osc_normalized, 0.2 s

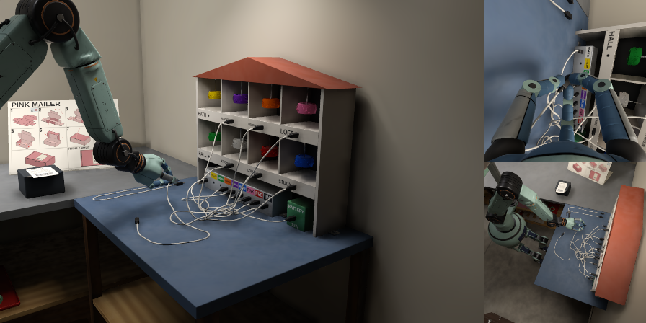R 551 166 81, 79 34 -51, 61 -42 67, 10, tips 0 -9 147, 13 8 147, -9 11 146. Base. Camera -17 -975 454, 58 78 -24, 80 -59 1

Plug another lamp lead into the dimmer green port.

[0.122, 0.009, 0.004, 0.000, 0.044, -0.223, 1.00, 0.000, 0.000, 0.000, 0.000, 0.000, 0.000, 0.000, 0.000, 0.000, 0.000, 0.000, 0.000]
